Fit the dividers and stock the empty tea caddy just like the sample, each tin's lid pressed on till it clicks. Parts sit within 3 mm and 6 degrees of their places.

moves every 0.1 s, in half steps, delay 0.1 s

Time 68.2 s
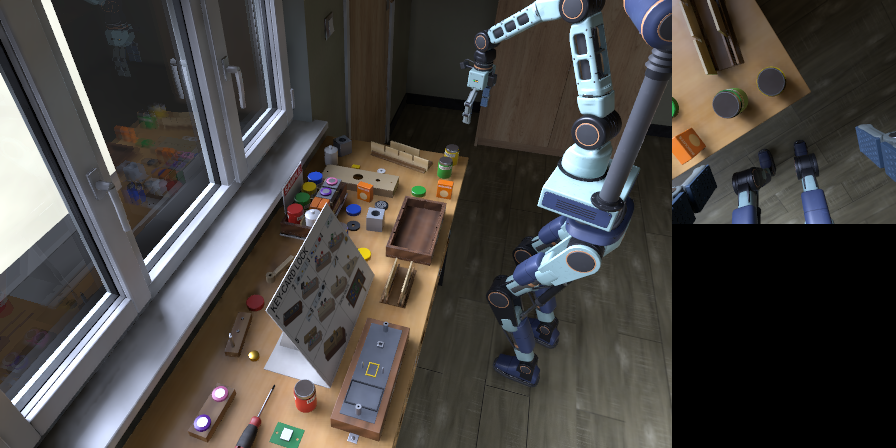C542 R619747679499600500559500581138e664630620

hold
R494490501
R483474503500500500460
R456476507500500500460
R425496513500500500460
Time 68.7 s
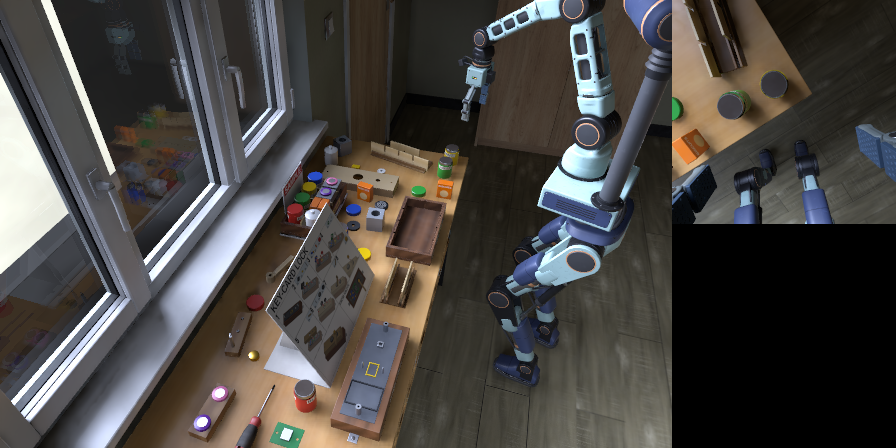C542 R616744680499600500559500581136e664630620

R404520515500498498460
R398534516500498500460
R400540517500500500460
R402546517502500500460
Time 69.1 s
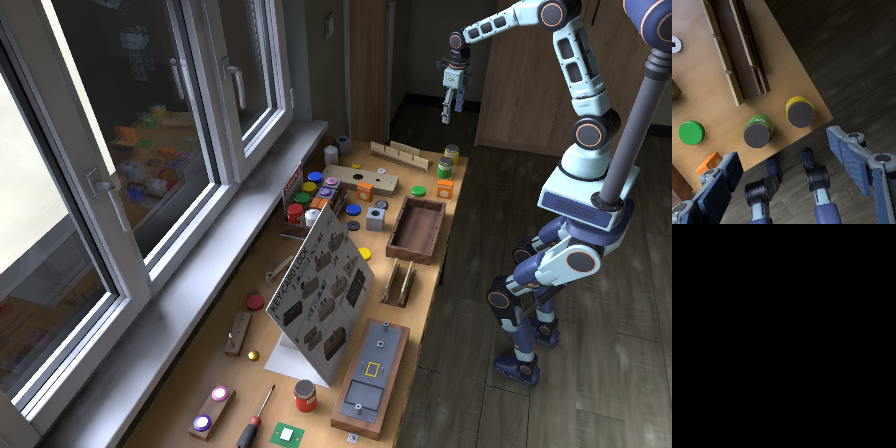C542 R596748683500600500558500581085e652637626

R404550515502498502460
R406550516502498502463
R406552518
R404556515
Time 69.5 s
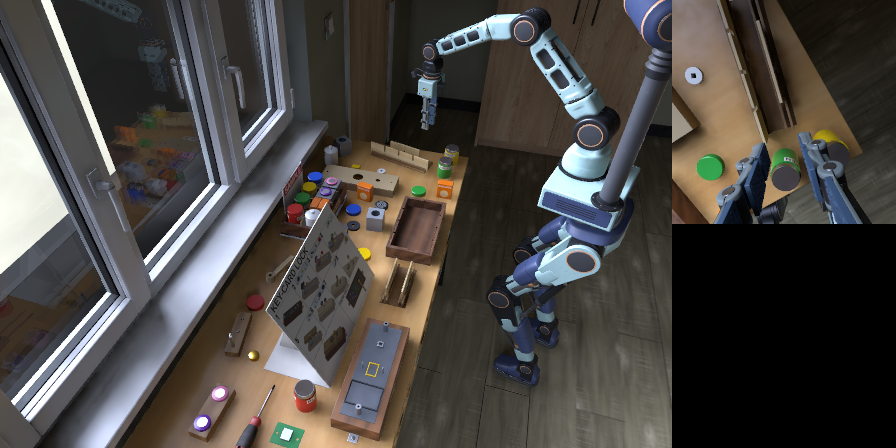C542 R575759686501600500558500582027e637651634

R411560514
R417562515502498502500
R433560514
R454554509
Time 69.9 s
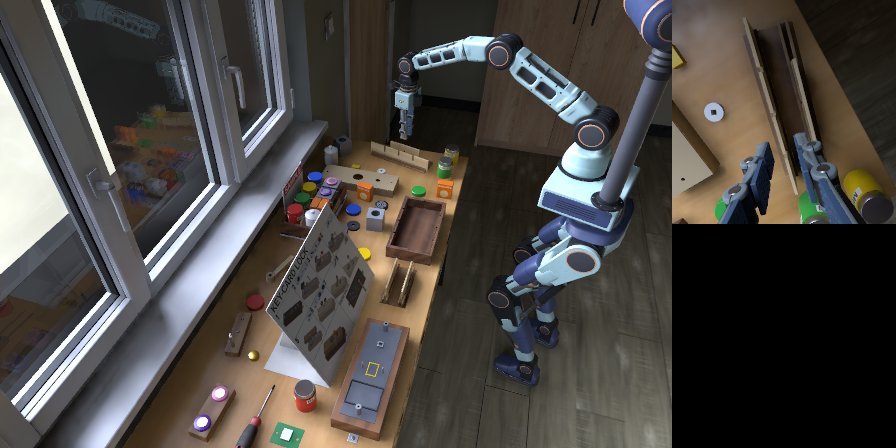C542 R556772689501600500557500582026e623671640

R477534504
R491514503
hold
hold
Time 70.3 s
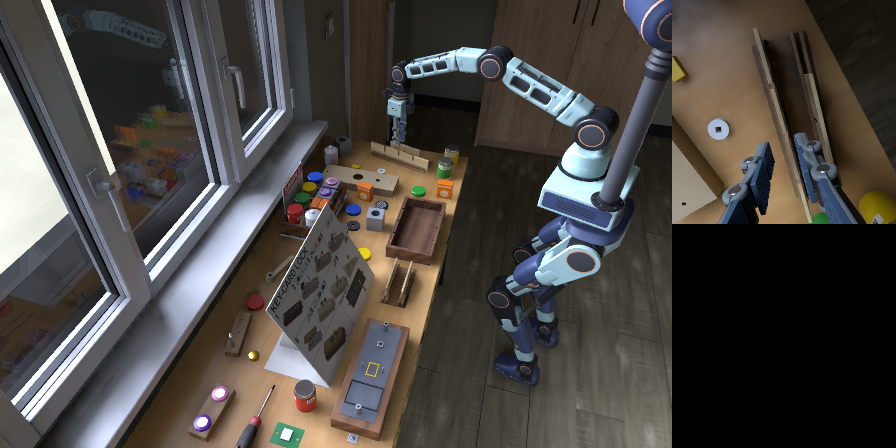C542 R551778690500600500557500582026e618681641

R500504500500500500500
R502524502
R503544505
R503552505500498500500
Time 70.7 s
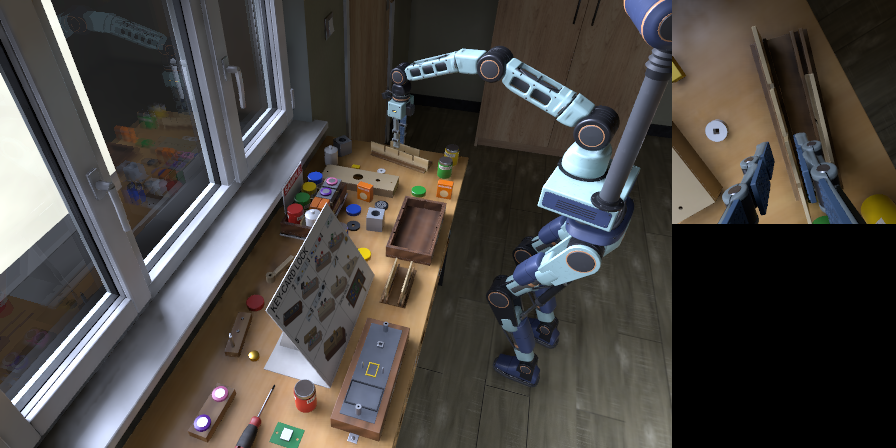C542 R551782691500600500557500582026e618682641

R502546500
R500534500
R500520500
R500508500
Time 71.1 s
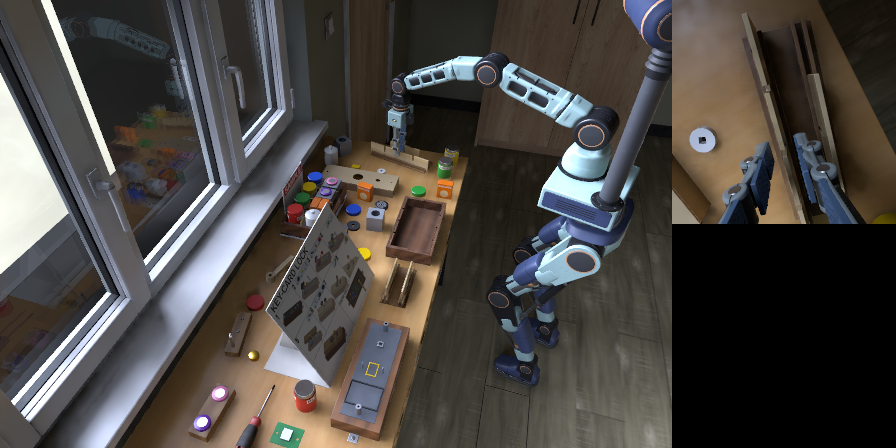C542 R552790691500600500556500583026e617688643

hold
hold
R500500500500500500474
hold
hold
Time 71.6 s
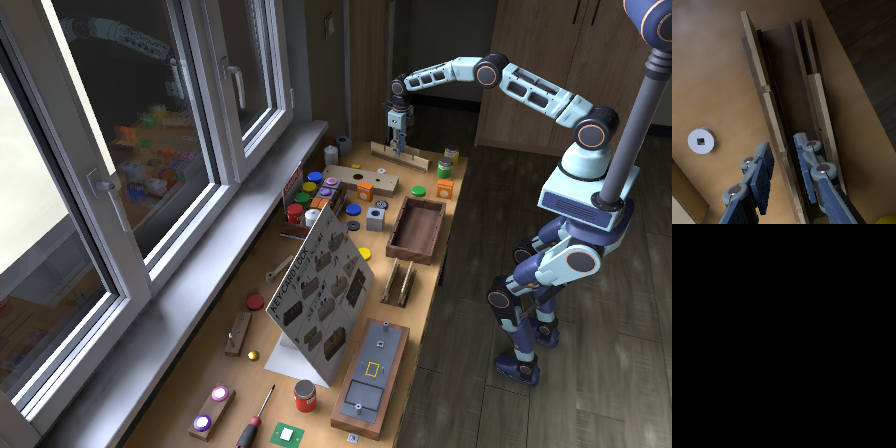C542 R552791691500600500556500583026e617688643

hold
hold
hold
R500496500
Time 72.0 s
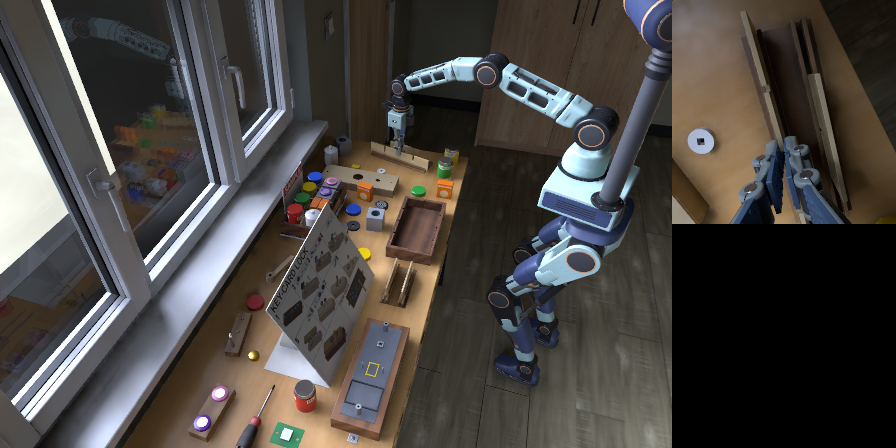C542 R552791691500600500556500583004e617688643

R500478500500502500500
R499458496500504500500
R500440474500510500500
R504436446500516500500
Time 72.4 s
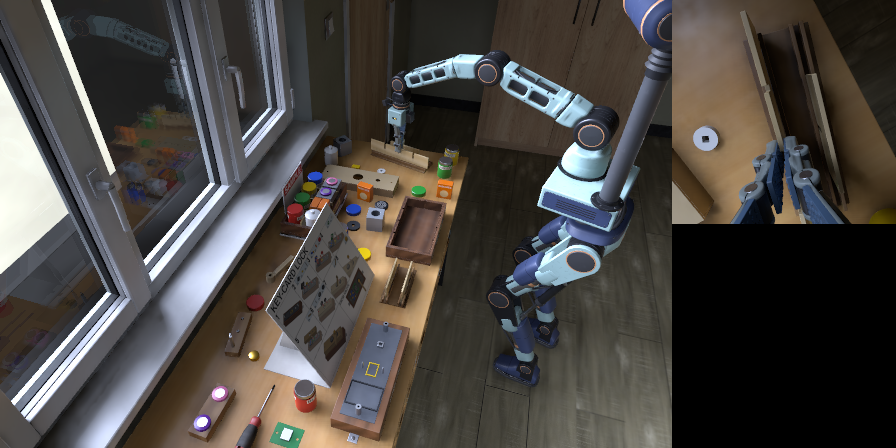C542 R551786691500600500557500582004e617685642

R504438424500522500500
R504450410500528498500
R505462404500532498500
R504468399500532500500
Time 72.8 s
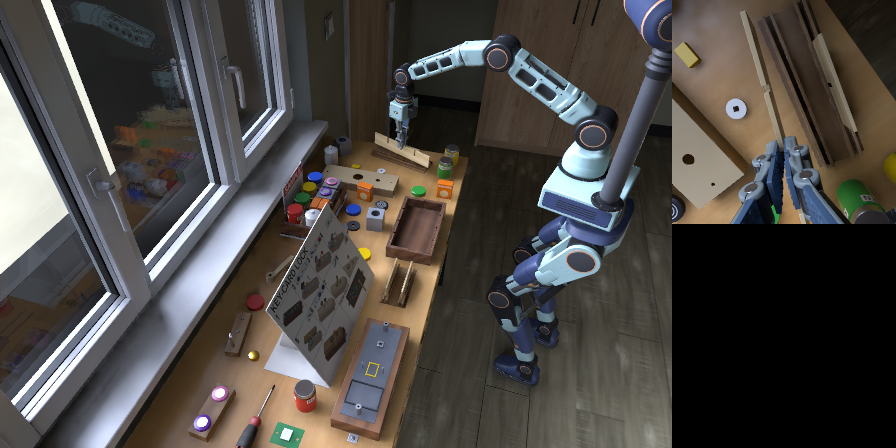C542 R552774675500600501570500571004e620668632

R506474400498534500500
R506480400498536498500
R505484402500536498500
R505486404500536500500
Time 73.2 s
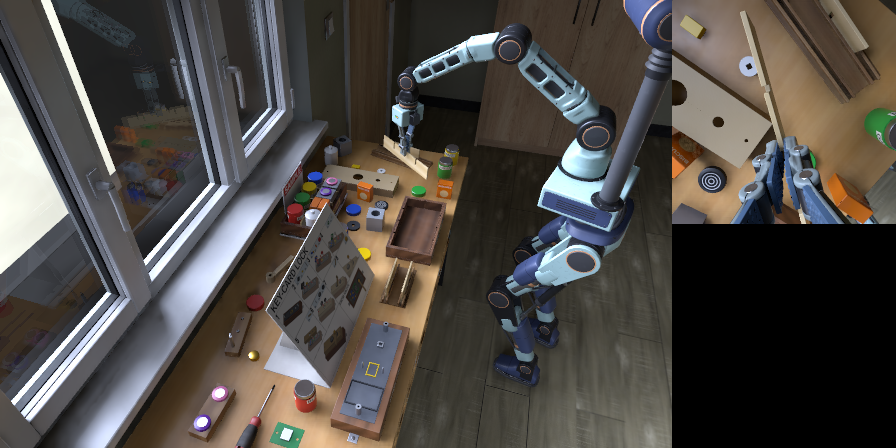C542 R554768653500600500586500550004e622656617

R505490406500536500500
R505494406498536500500
R505498402498536500500
R505500402500536500500
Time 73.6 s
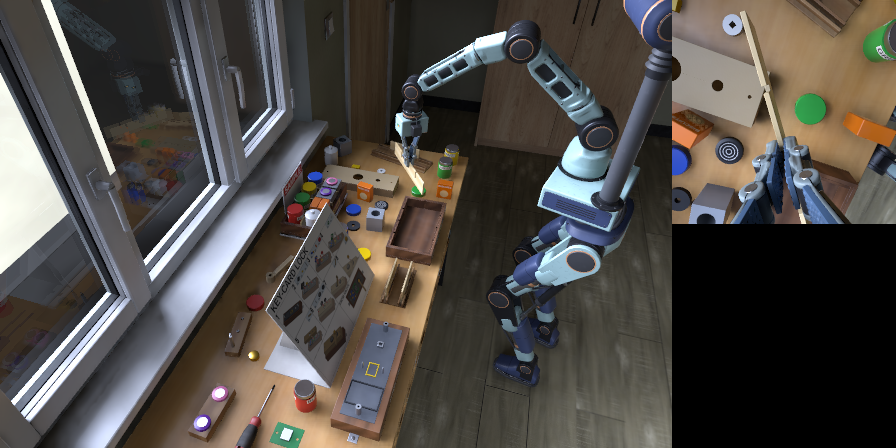C542 R555766632500600500597500525004e624650604

R506504400500536500500
R504506395500534500500
R506512396500532498500
R506518398500532500500
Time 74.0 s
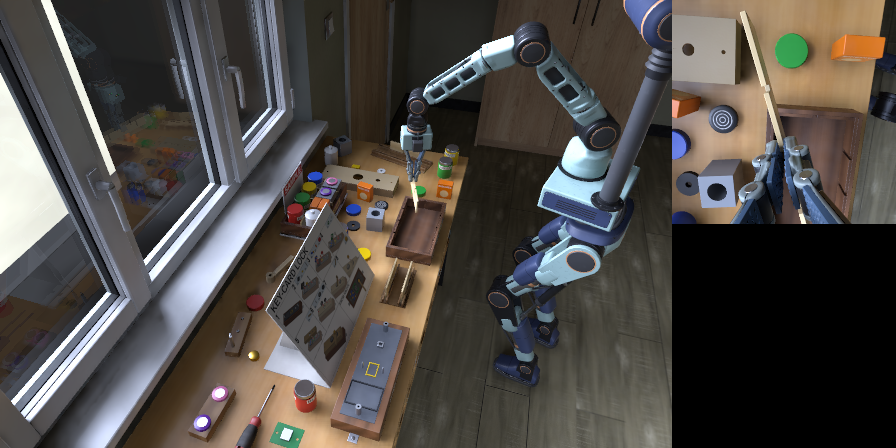C542 R556767609500600500600500498004e626647592

R505524402500528500500
R504530408500524500500
R503534432500518500500
R503534454498512502500
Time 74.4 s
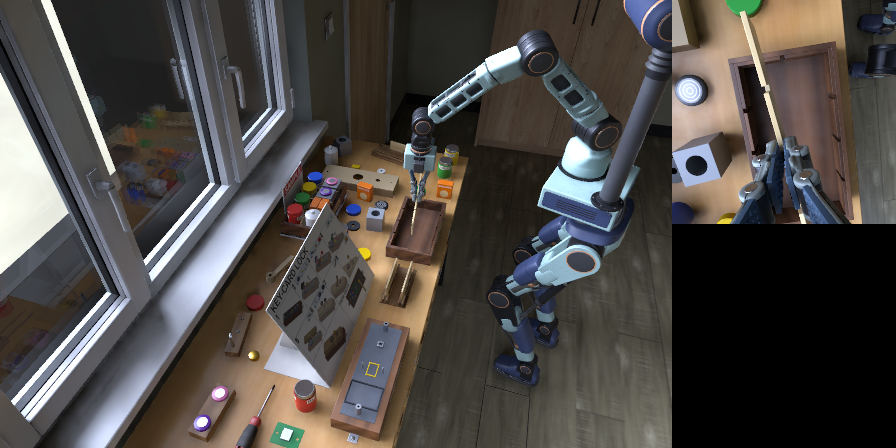C542 R557772587501600501597500476004e625648579

R501520480498506502500
R501506494
hold
hold
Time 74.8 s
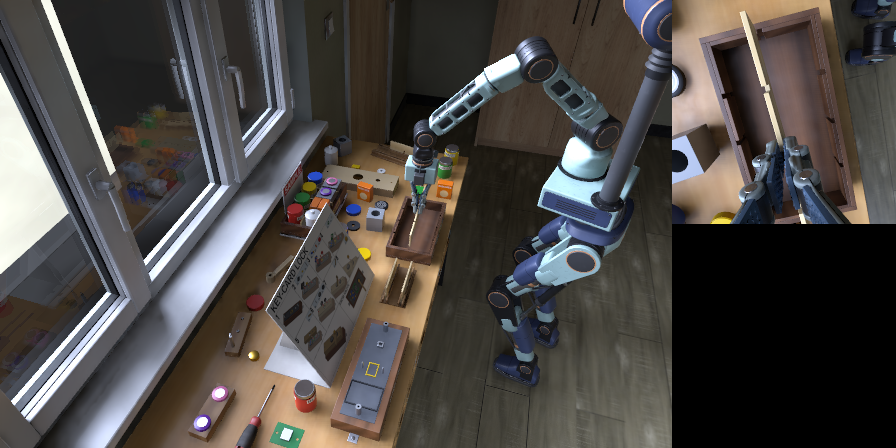C542 R558777581500600500596500471004e624650576

R502512502498504500500
R504524503496506499500
R502522502
R500512502
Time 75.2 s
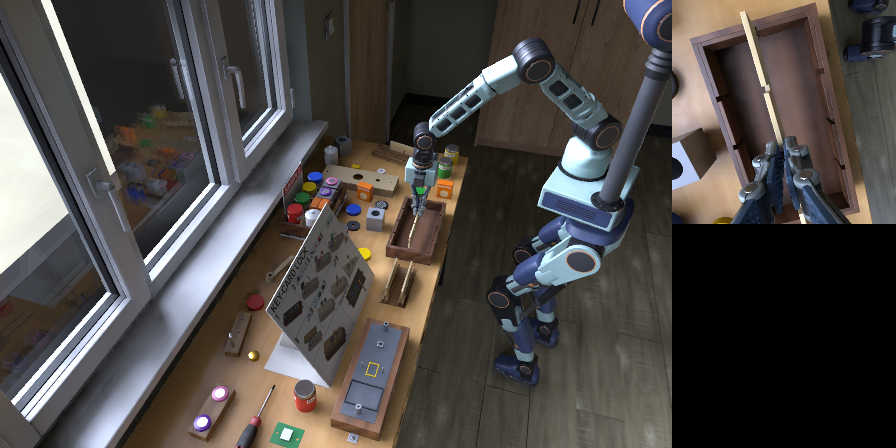C542 R558780581500600498595499468004e623651577

R500506502
R497502504
R499500504
hold
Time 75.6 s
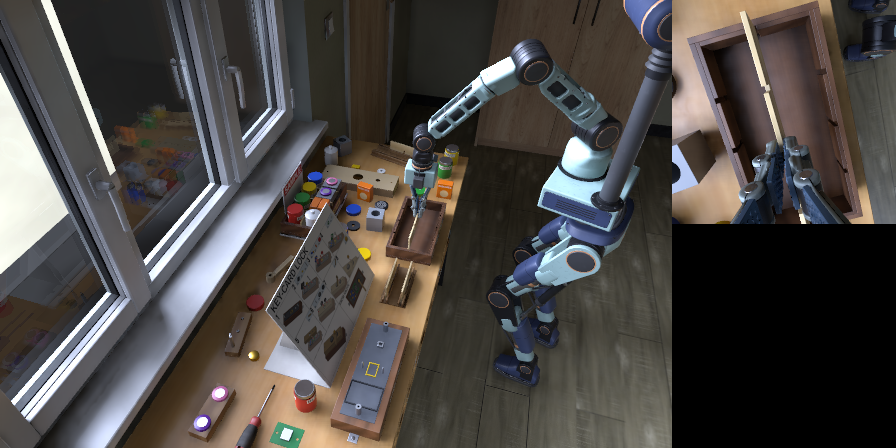C542 R558781582500600498595499468004e622652577

R504502501
R507502497
R505502495
R499502494
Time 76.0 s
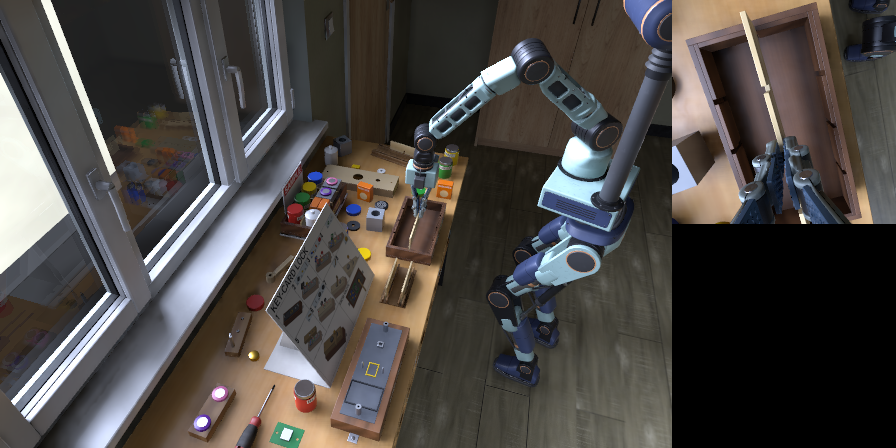C542 R558781582500600498595500468004e622652577

R497502495
R496502499
R498506502
R500512502
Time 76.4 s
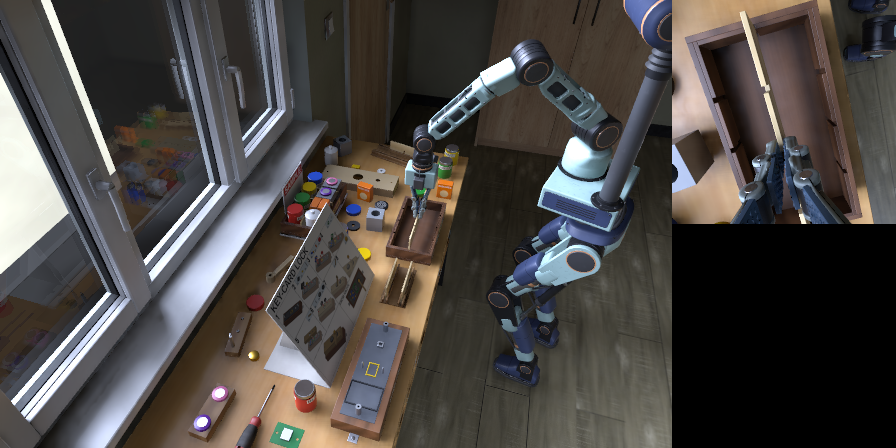C542 R558782581500600498595499468004e622652577

R502520502
R500526500
R500528500
R500524500
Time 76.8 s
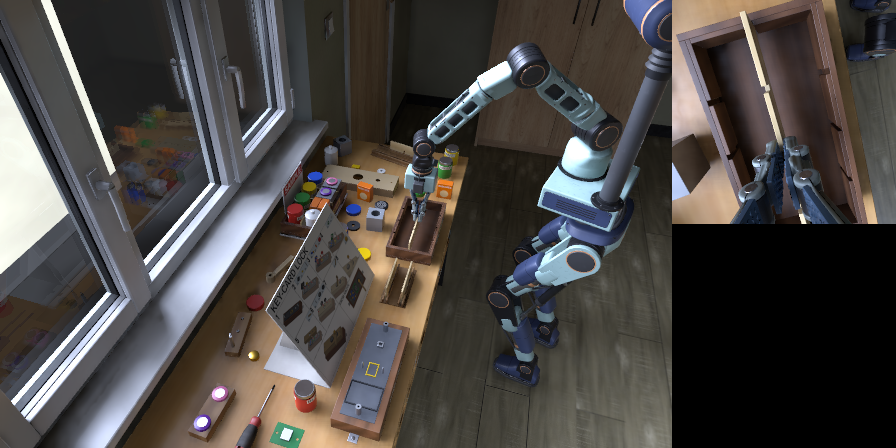C542 R558786582500600498595499468004e620655577

R500518500
R500512500
R500506500
hold
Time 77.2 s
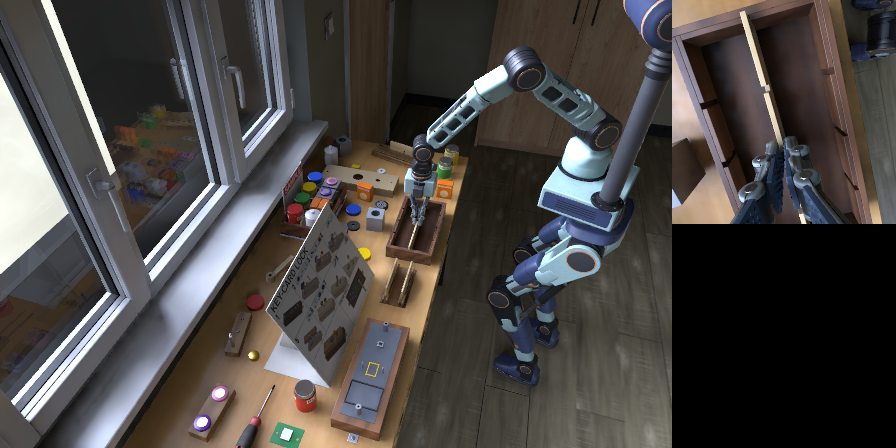C542 R558790582500600498595499468004e618657577

hold
R500502500500500500510
R500502500500500500508
hold
hold
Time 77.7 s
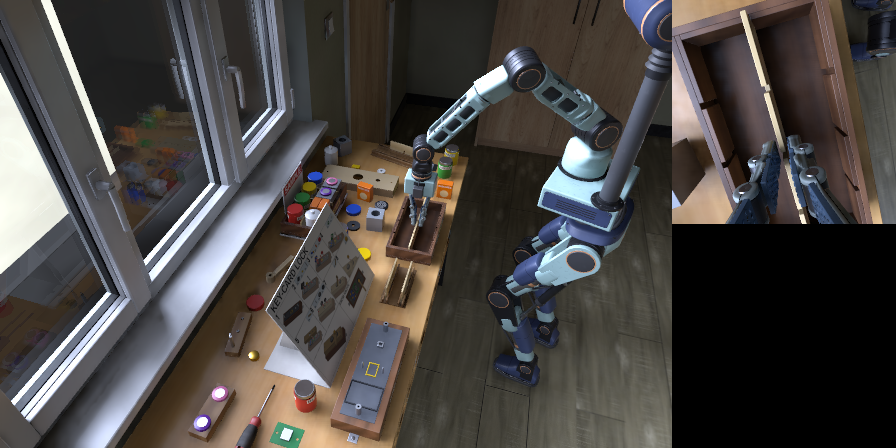C542 R558790582500600498595499468014e618657577

R500488500
R500470502500498500500
R501454522500492500512
R503448555500486500500
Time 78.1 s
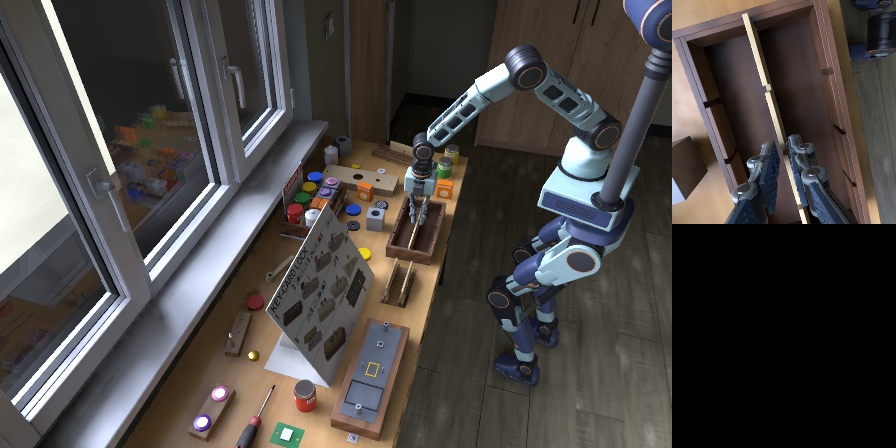C542 R558787582500600498595499469014e619655577

R503454582500478500500
R503468596500474498500
R504478602500470498500
R506482606500468500500
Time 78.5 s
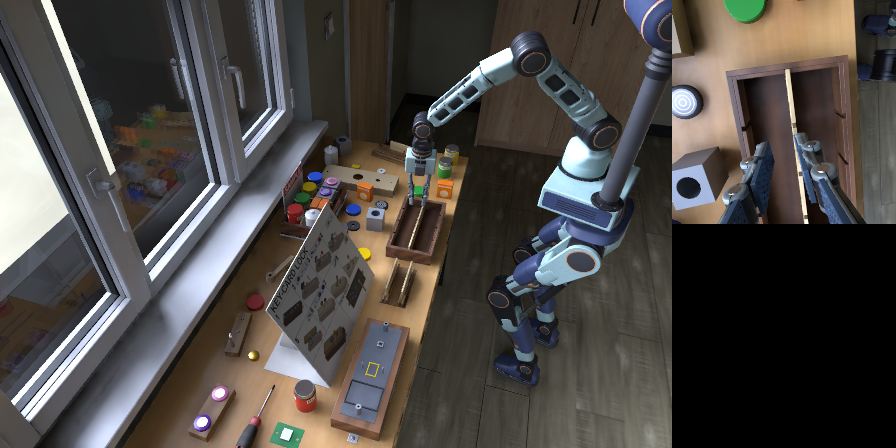C542 R559778598500600499599500483026e623650586

R504486604500466500500
R504488604500464498500
R504492602500464500500
R505494600500462500500
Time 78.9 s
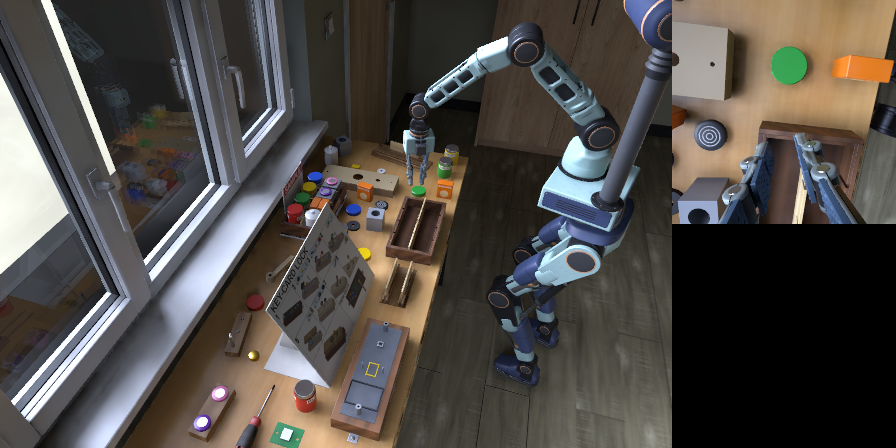C542 R560774621501600499600499510026e623649600

R505494600502462500500
R503496596502464500500
R505496598500464500500
R505496600500464500500
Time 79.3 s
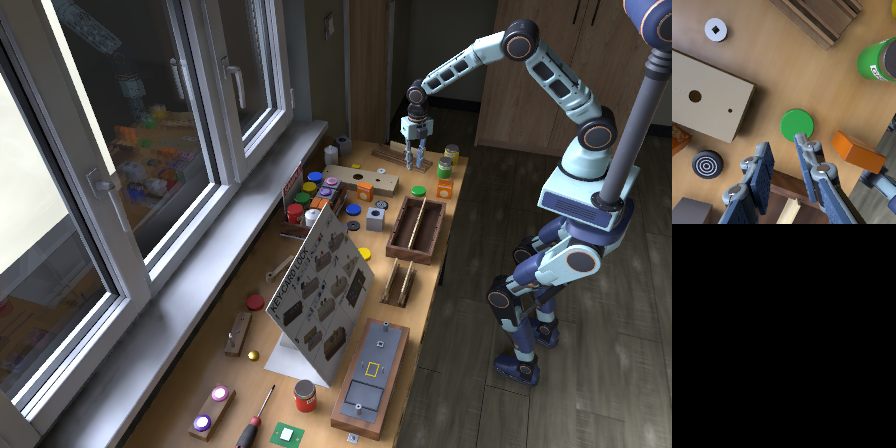C542 R561773643501600500593499537026e624652613

R504498602500464500500
R502498604500464500500
R504502604502466502500
R504504604502468502500
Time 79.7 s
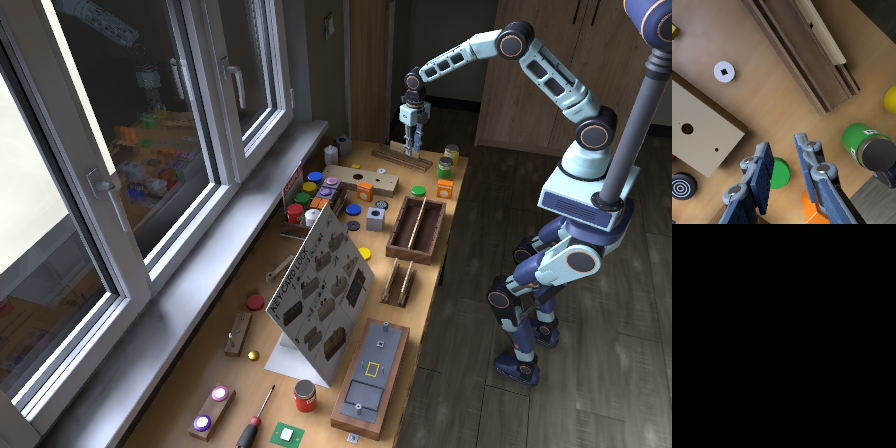C542 R561772666501600499579499561026e625658626

R504506604500470500500
R504510606500472500500
R505518586500480502500
R505524561502486502500
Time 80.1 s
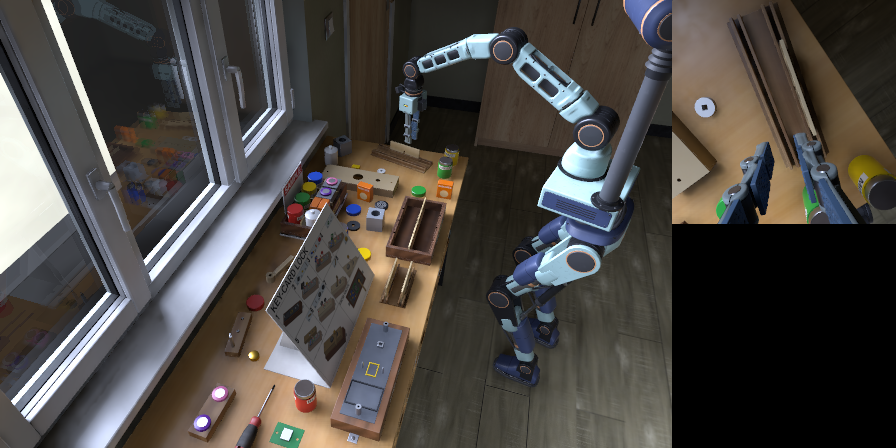C542 R562773689501600500562500578026e625668640

R500522536502490500500
R498510514
hold
hold
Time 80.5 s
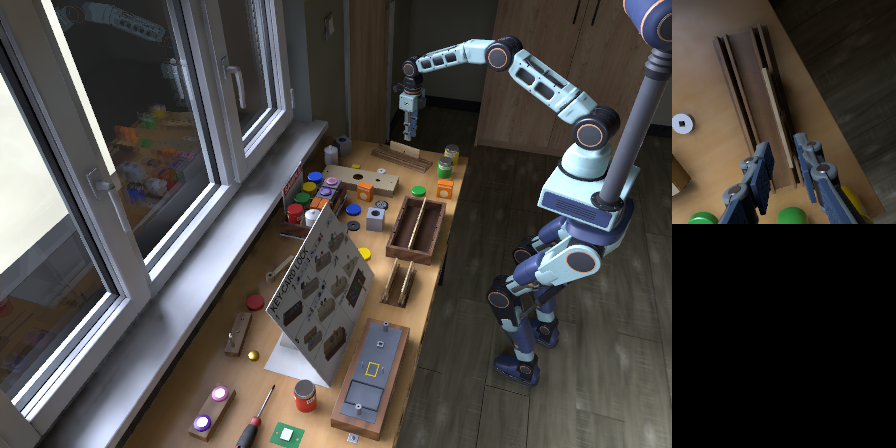C542 R563777698501600500556500583026e625676646

hold
R500528498
R498552498
R498558498
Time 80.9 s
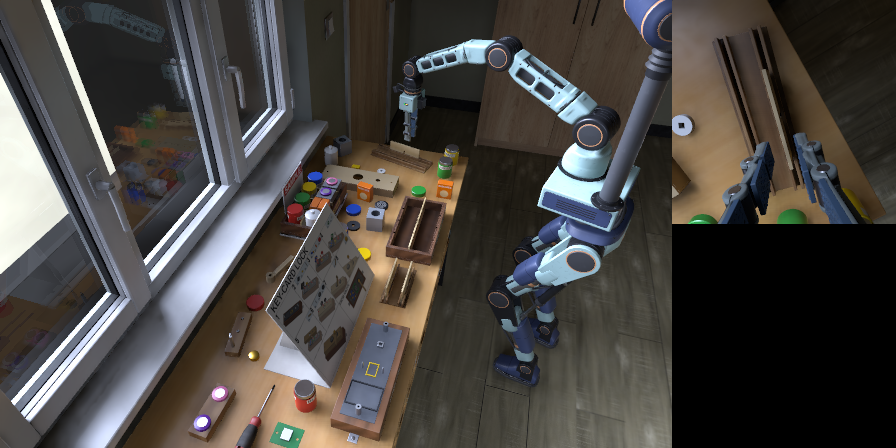C542 R563779698500600500556500583026e624676646

R500546498
R500532500502500502500
R500520500
R500508500
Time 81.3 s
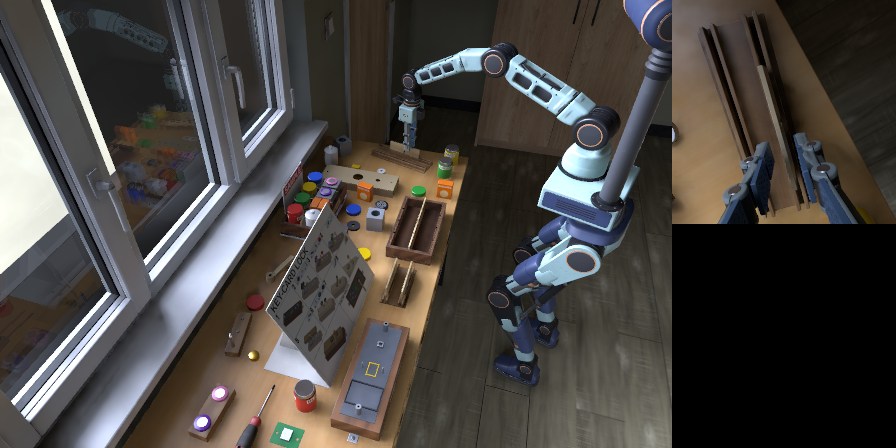C542 R563790698500600501556500583026e623682647

R500502500
R500500500500500500474
hold
hold
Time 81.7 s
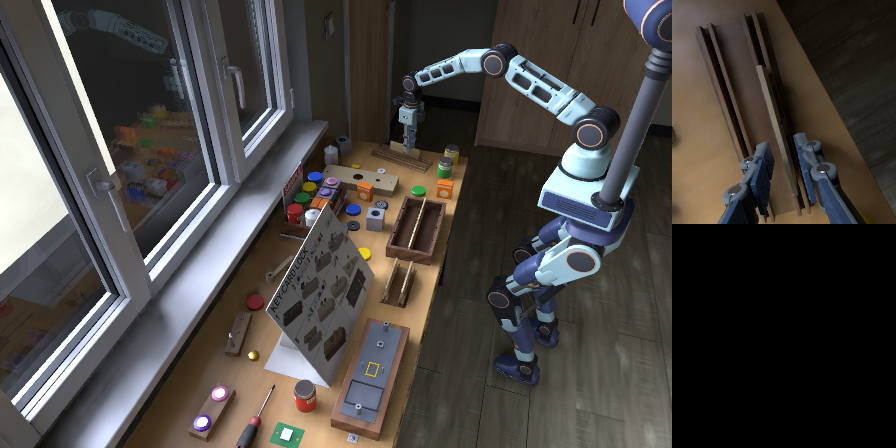C542 R563791698500600501556500583024e623682647

hold
hold
hold
R500496500
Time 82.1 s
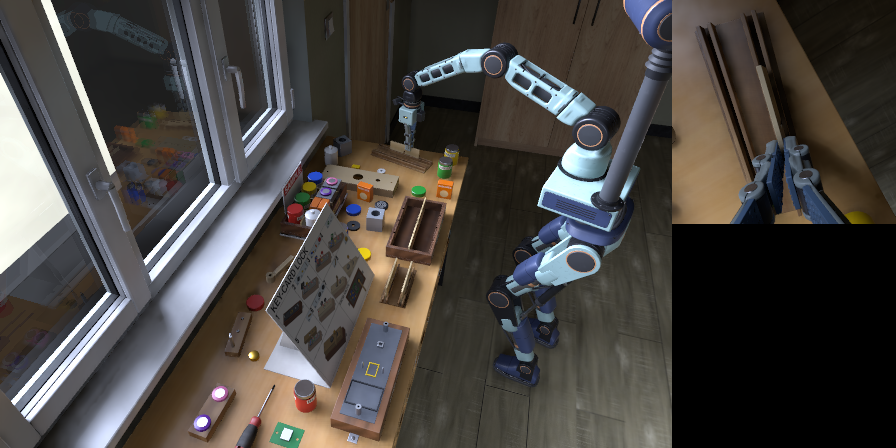C542 R563791698500600501556500583004e623682647

R500478498
R499456492
R497440467500498500500
R495434439500496500500
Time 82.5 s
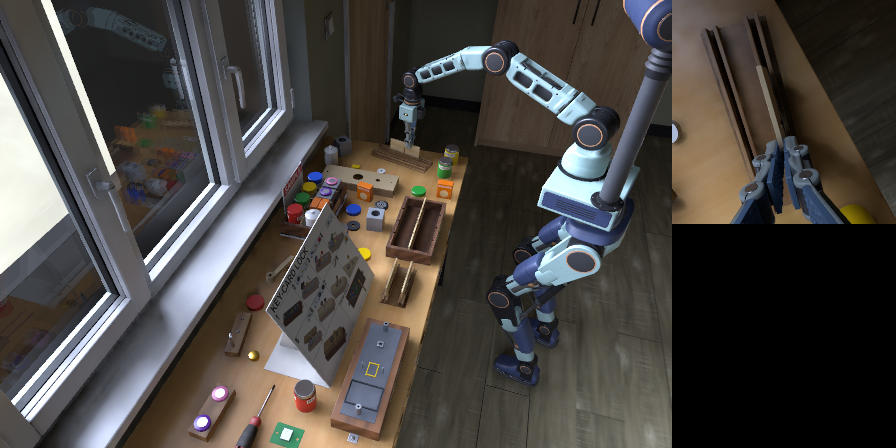C542 R563786697500600501556500583004e624678646

R496440412500494498500
R497452400498494498500
R496464396498494500500
R496468394498494500500
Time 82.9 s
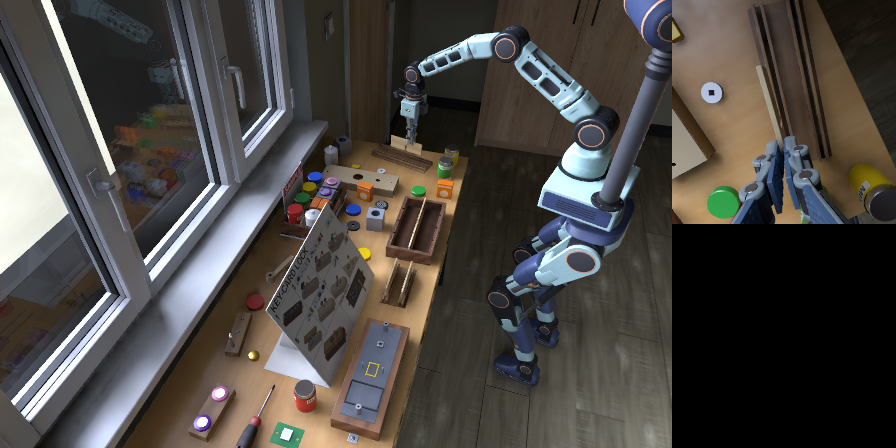C542 R562774680500600501553499585004e626663635

R495472392498494498500
R495476392498492498500
R495482392498492500500
R495484390500492500500
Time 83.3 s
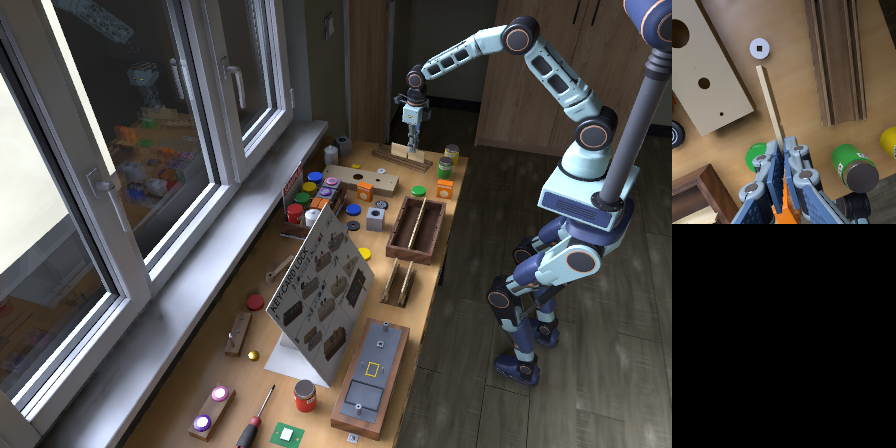C542 R561768656500600501549499587004e628652623

R495486390500492500500
R495488390498492500500
R495492390498492500500
R495496392500492500500
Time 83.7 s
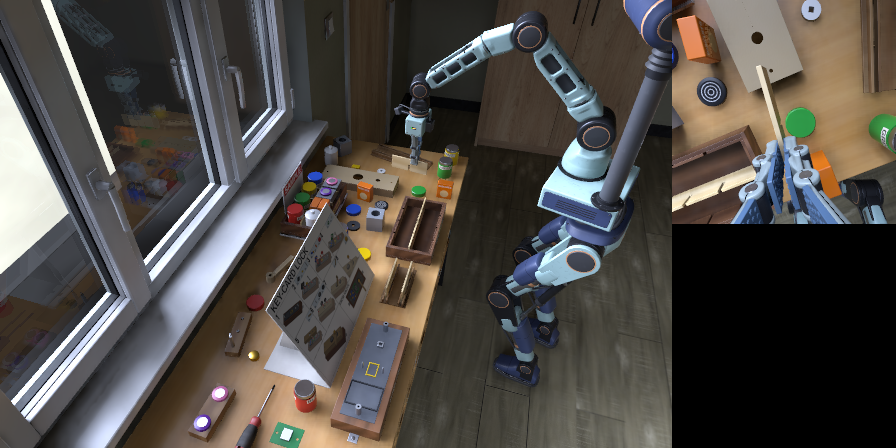C542 R560764631499600501543500590004e630646612

R495498388500492500500
R495500388498492500500
R495504390498492500500
R495506392500492500500
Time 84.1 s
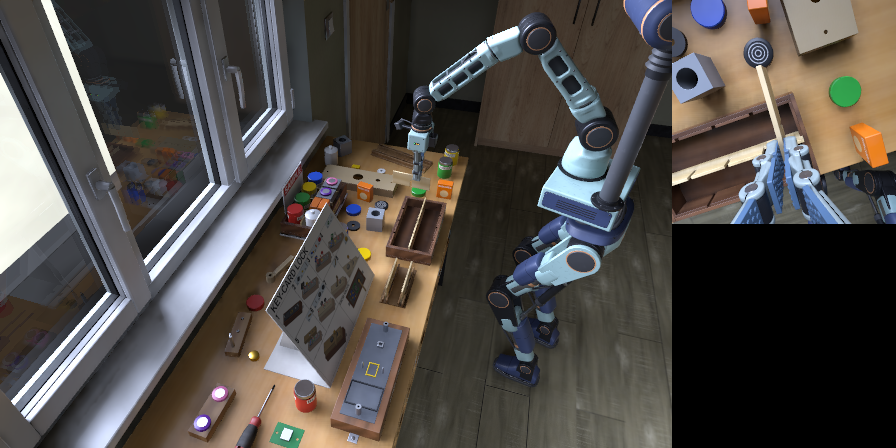C542 R559764607499600501538500593004e630643601

R495510388500492500500
R497514392498494500500
R496520394498496500500
R496526398500496500500
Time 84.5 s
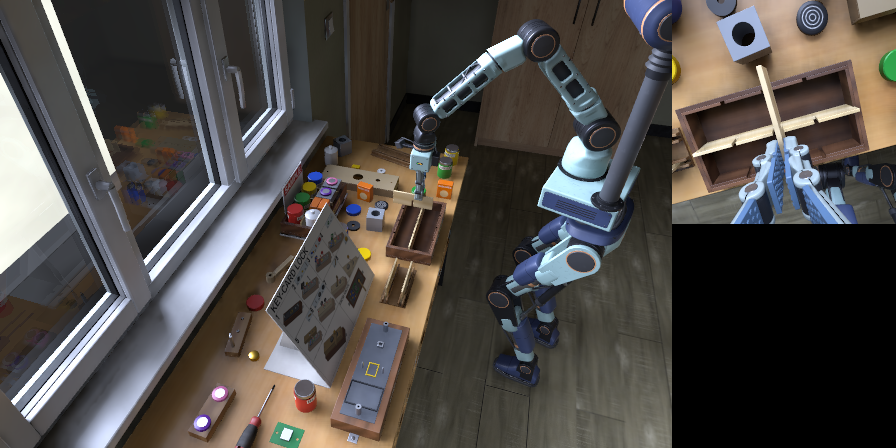C542 R558766583500600501533500595004e628645591

R496532420500496500500
R498532449
R497520477498498502500
hold
